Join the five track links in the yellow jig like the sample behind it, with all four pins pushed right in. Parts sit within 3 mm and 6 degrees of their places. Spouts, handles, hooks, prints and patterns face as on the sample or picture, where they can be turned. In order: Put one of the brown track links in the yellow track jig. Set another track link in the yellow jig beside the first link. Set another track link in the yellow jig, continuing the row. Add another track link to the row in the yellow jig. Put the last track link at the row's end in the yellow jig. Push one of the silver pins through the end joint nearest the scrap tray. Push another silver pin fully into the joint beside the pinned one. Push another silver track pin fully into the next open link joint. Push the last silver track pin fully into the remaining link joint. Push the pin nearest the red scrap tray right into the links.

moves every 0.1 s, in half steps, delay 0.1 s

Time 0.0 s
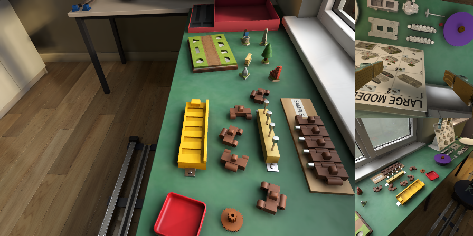C543 R541562167500600500512500599176e472381161

hold
B500503504
B500509513
B500519525
B501528538
B502537549
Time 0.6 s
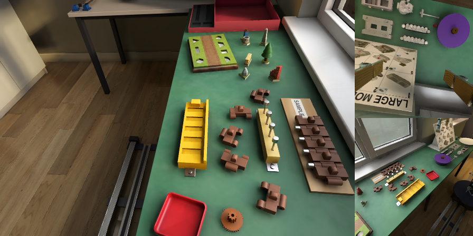C543 R541562181500600501507499600176e473381169

B504544559
B506550566
B509554571
B513555574
B516555576
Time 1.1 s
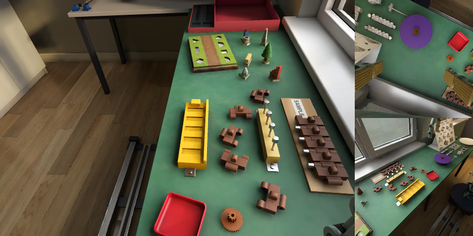C543 R534562248500600500482501598176e471381217

B518553574
B520549570
B521543564
B520537556
B518529547
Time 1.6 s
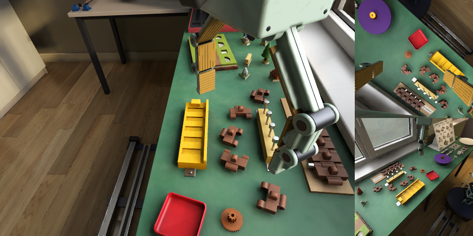C543 R517562316501600498457502590176e462381272

B515521536
B510514523
B504506510
hold
hold
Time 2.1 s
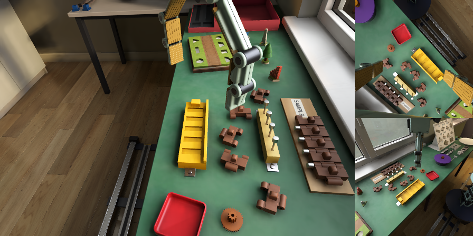C543 R507562340501600499448501586176e456381294

hold
hold
hold
R506510501500496500460
R514526502500490500460
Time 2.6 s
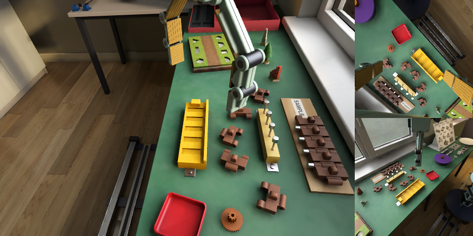C543 R508562339500600500448500586176e457381293

R526548505500482500460
R536568505500474500460
R548590506500466500460
R556604507502462499460
R556604507502462499460
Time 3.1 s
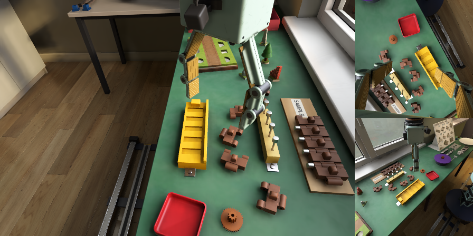C543 R517580340499600499429500571126e469392300

R552596505502464496460
R542580505502472496460
R531562504502478496460
R521542501502486496460
R510528500502492496466
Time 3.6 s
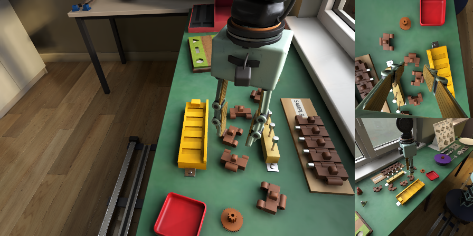C543 R529602342499600499413499549054e486412308

R503516500
R501506502
hold
R500500500
hold
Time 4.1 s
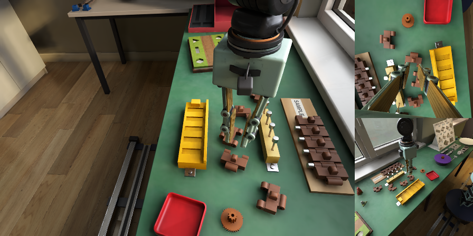C543 R530605342500600500412500547027e488415309

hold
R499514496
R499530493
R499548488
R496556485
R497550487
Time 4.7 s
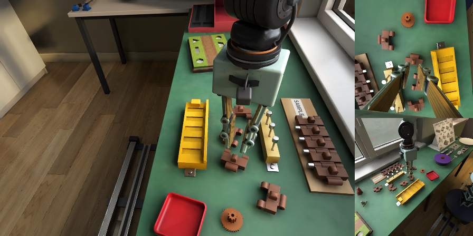C543 R530611340500600500412500547027e491419310

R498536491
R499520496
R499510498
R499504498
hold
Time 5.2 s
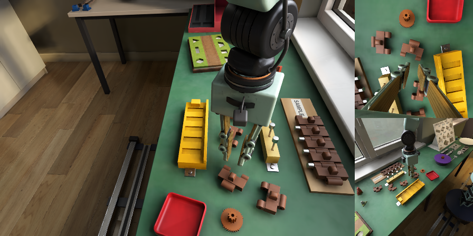C543 R529620338500600500412500547027e495426312

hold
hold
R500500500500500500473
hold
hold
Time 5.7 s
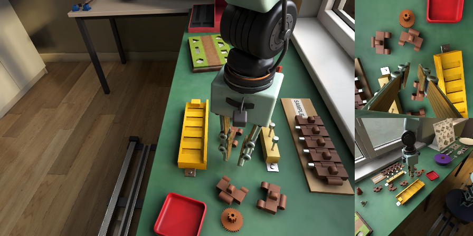C543 R529620338500600500412500547027e495426312

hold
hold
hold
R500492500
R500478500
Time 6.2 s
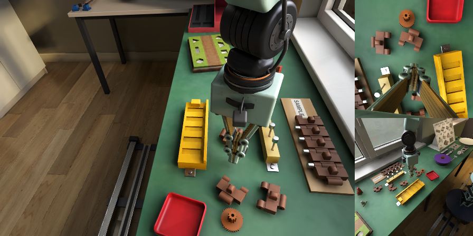C543 R529620338500600500412500547000e495426312

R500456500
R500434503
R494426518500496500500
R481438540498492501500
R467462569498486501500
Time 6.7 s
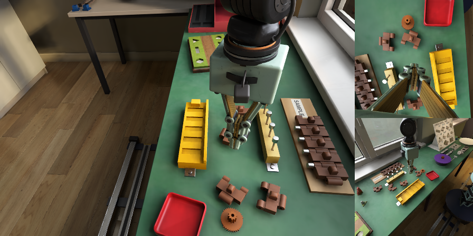C543 R528605340501600501411500545000e489415309

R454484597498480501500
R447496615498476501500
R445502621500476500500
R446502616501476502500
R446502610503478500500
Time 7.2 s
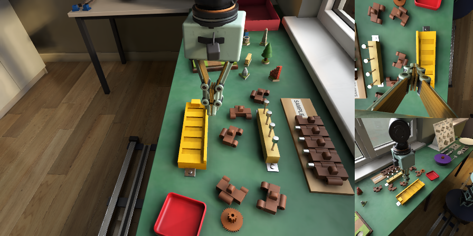C543 R515602369501600499404501527000e475415323

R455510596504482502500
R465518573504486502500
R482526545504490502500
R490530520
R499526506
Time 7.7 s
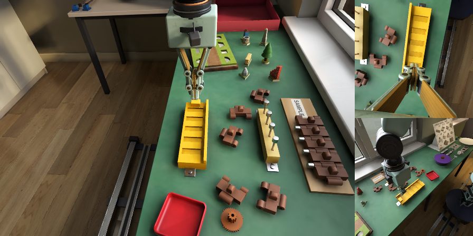C543 R506606388500600498401500513000e467422337

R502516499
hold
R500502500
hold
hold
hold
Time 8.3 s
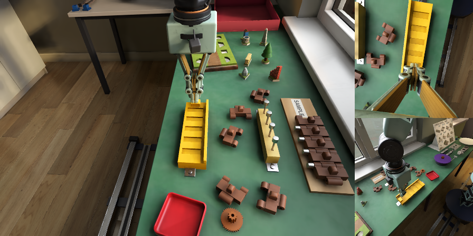C543 R506609389500600500401500513000e468425338

hold
R510490500500500500527
R526482500
R557482501
R588490505500498500500
R613498506
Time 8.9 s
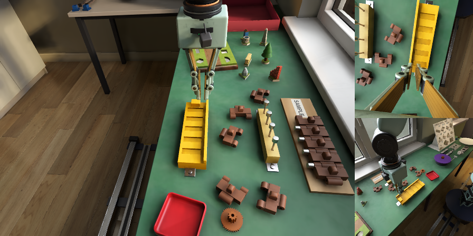C543 R515606389500600500401500513017e471424336

R621504505502498499500
R611512505
R586520504
R552528502
R524530502
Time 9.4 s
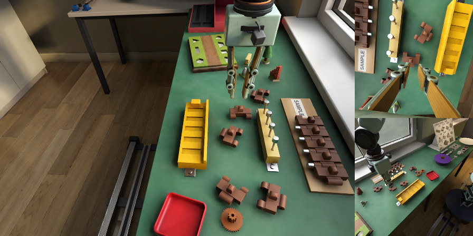C543 R542608390498600500401498511027e486437332

R506522501
R500512500
hold
hold
hold
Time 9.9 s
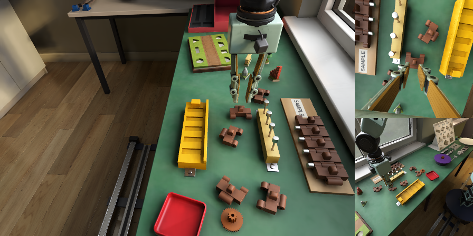C543 R544613390500600500401500511027e488441333

R498510494500498500500
R496524485
R498532484
R497532487
R498524491
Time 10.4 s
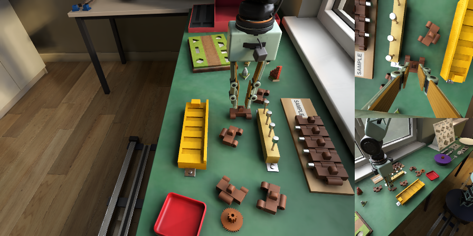C543 R543617387500600500401500511027e489442333

R499512496
R500502500
hold
hold
hold
hold
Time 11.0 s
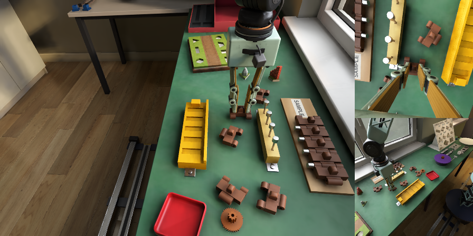C543 R543620386500600500401500511027e490444333

hold
R500500500500500500473
hold
hold
hold
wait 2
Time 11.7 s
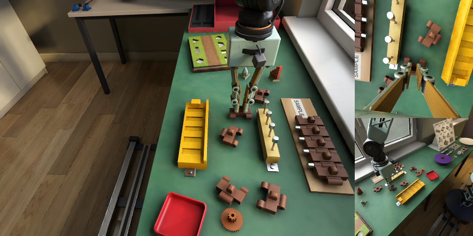C543 R543620386500600500401500511013e490444333

hold
hold
R500492500
R500478500
R499458498
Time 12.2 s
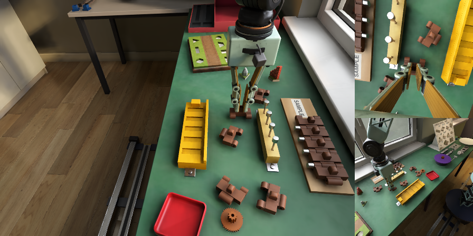C543 R543619386500600500401500511013e490444333

R499440498
R494436499500514500500
R486446501498536501500
R478464502498552501500
R473476501498564501500
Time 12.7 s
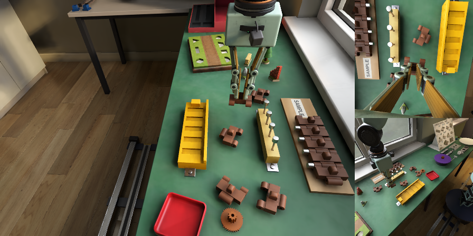C543 R541605386501600501404500529013e486433330

R471484502500570500500
R468490502500572500500
R470494501500572503500
R471496502500572503500
R471498502500572503500
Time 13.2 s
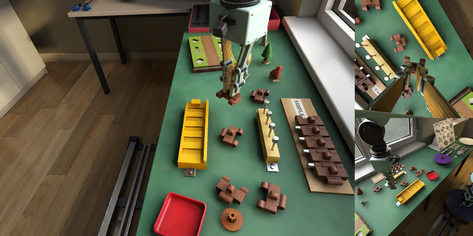C543 R533601387501600500443500582013e480427330

R470498503498572501500
R470498501500572500500
R470500501500572500500
R470500501501572502500
R468500502500574503500
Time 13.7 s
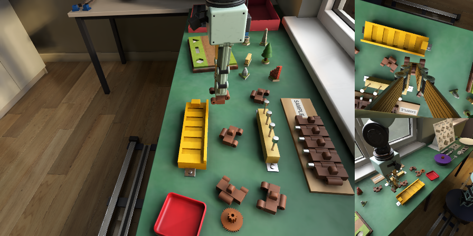C543 R525601387501600500509500600013e476424332

R468500502500574503500
R471500502500572500500
R470500501500572500500
R470500501501572502500
R471500502501572502500
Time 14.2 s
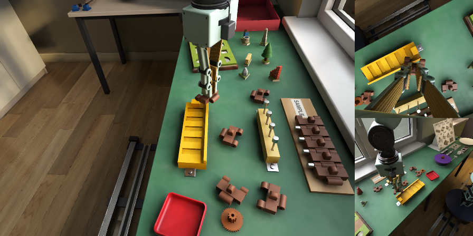C543 R516602388501600500572499570013e472422333

R470502501500572503500
R468504502498572501500
R471508502500572500500
R473510501500564500500
R479512499501550502500
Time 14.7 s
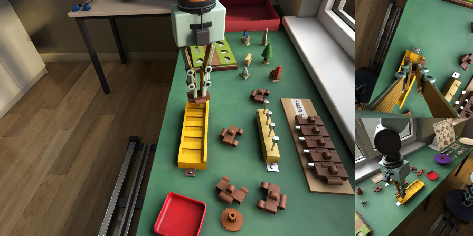C543 R508603388501600500600499508013e468421335

R487518500501532502500
R496524501498514501500
R498522501500504500500
R500512500
R500504500
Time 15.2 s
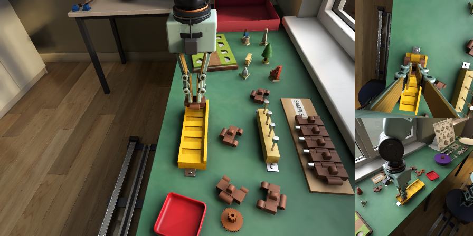C543 R506608388500600500599500488013e468424338

hold
hold
hold
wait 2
R502506499498502501500
R502514499
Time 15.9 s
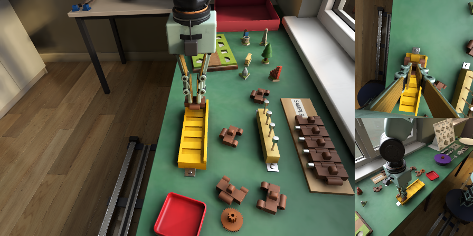C543 R506609388500600501599500488013e468424338

R502518499
R500516500
R500514500
R500512500
R500508500
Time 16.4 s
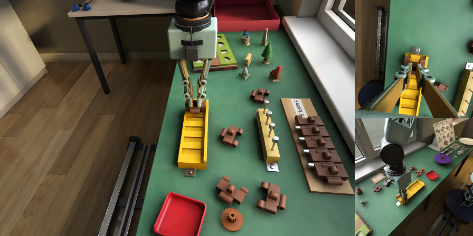C543 R506613388500600500599500487013e469427340

R500506500
hold
hold
R500502500500500500514
hold
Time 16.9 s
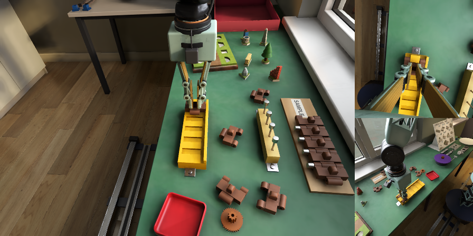C543 R506614388500600500599500487013e470428340

hold
hold
hold
hold
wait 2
R500488500
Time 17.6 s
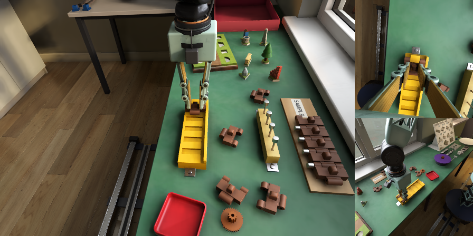C543 R506614388500600500599500487027e470428340

R503474500
R508464501500502500500
R521464507500504500500
R548474513498508501500
R578486518498514501500
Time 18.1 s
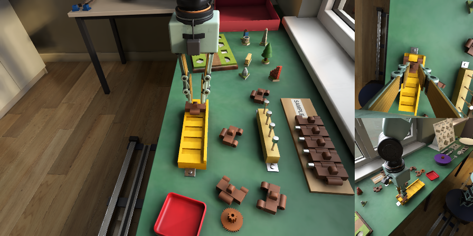C543 R508608389500600500599500486027e469424337

R602496524500518500500
R613500528502520499500
R619502532502520499500
R620504531500520497500
R616504529502520496500
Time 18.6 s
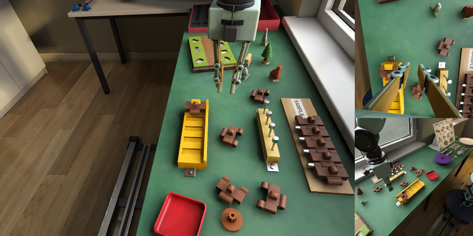C543 R535605395498600499595501470027e482436335

R609508527504518495500
R590518521504514495500
R566526517502512496500
R536528510
R515528503
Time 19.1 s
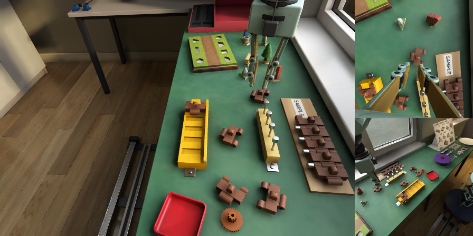C543 R561608402498600499589501455027e495455336

R503520500
R500512500502500496500
hold
hold
hold
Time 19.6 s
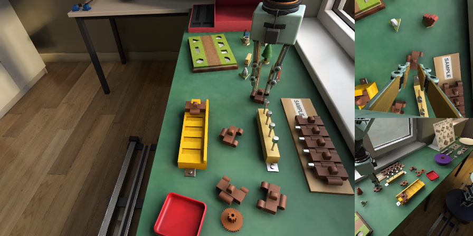C543 R563613402500600500589500455027e495458336

hold
R505510509
R509522518
R509534521
R505532514502500499500
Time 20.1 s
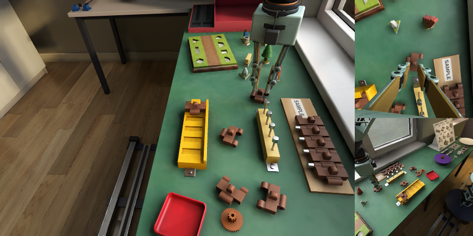C543 R564615404500600500589500455027e496461337

R503524508
R502510503
R501504502
hold
hold
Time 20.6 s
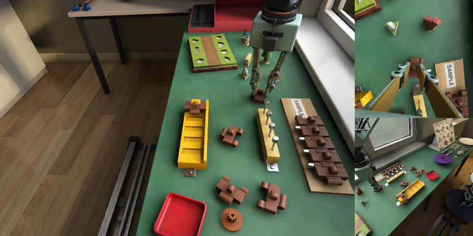C543 R565620406500600500589500455027e497466339

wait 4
R499500498
hold
hold
hold
R500500500500500500473
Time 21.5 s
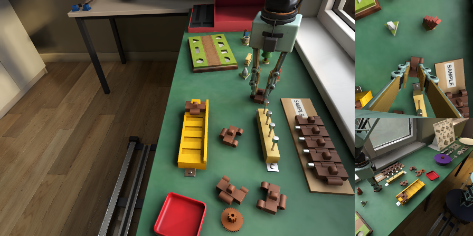C543 R565620406500600500589500455027e497466339

hold
hold
hold
hold
hold
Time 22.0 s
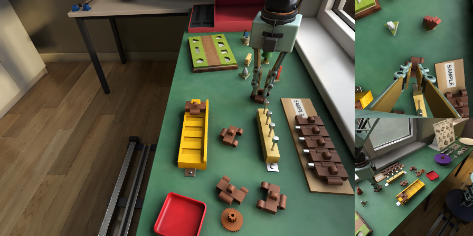C543 R565620406500600500589500455015e497466339

R500492500
R500478500
R500456500
R499436498498498501500
R488428494498488501500
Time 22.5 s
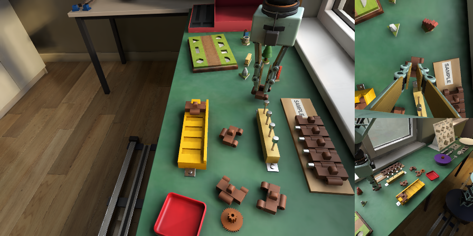C543 R565614406501600501589500455015e496462338

R472440486498474501500
R452458477498458501500
R434478470498440501500
R422490465498430501500
R421496463497430502500
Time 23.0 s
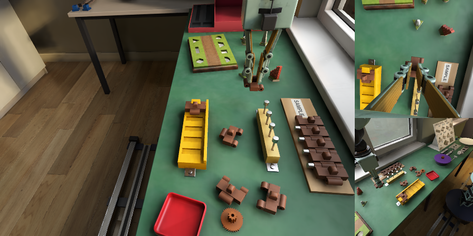C543 R553602400502600501600499492015e489444334

R422498462495430504500
R422500462495428504500
R421500463497428502500
R421500463497430502500
R422500462497430502500
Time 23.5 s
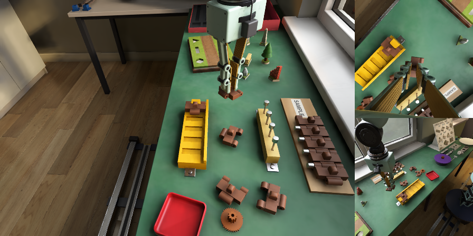C543 R531602390502600501582497557015e479428332

R423500463497428502500
R425502465495430504500
R427506465495434504500
R438512469498444504500
R452516477498456504500
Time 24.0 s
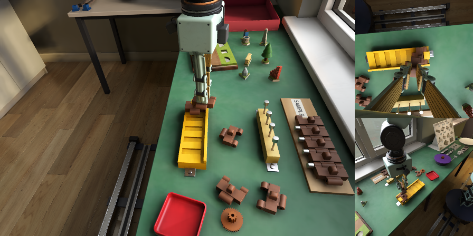C543 R510603380502600501530499595015e470418331

R471522485497472502500
R488528494
R499524498500498503500
R501514502
hold
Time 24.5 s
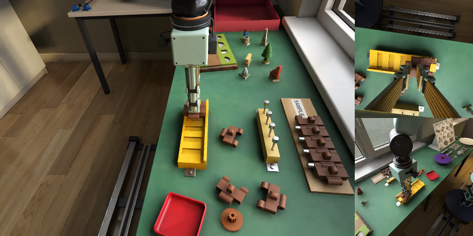C543 R505609378500600500513500599015e469420334

hold
hold
R500508500
R499514498500502497500
R500518500
R500514500
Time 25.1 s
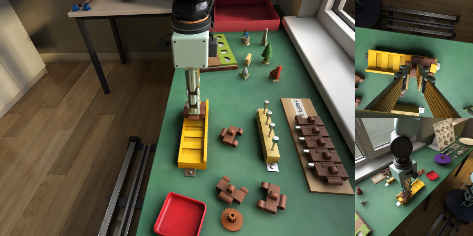C543 R505611378500600500514500599015e470422334

R500514500
R500514500
R500510500
hold
hold
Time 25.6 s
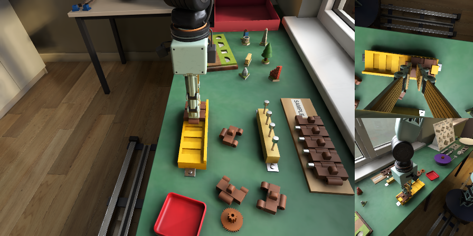C543 R505614378501600500514499599015e471424336

R500502500500500500510
R500502500500500500508
hold
hold
hold
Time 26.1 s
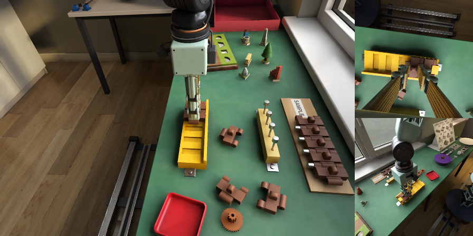C543 R505615378501600501514499599024e471424336

hold
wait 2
R500486500
R502472499
R509462493500502500500
R522464486500508500500
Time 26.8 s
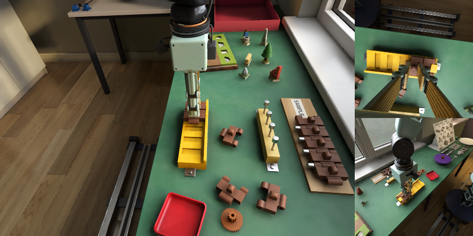C543 R505610378501600501514499599023e470422335

R546474472498518501500
R572486456498526501500
R591498444500532503500
R596504441500534500500
R585512449500530500500
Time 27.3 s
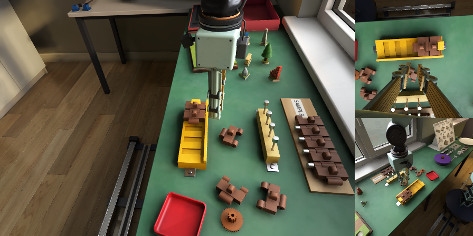C543 R522606367500600501536500593023e478419325

R563520461499522498500
R536528477498512497500
R515528493499506496500
R504520499
R500512500
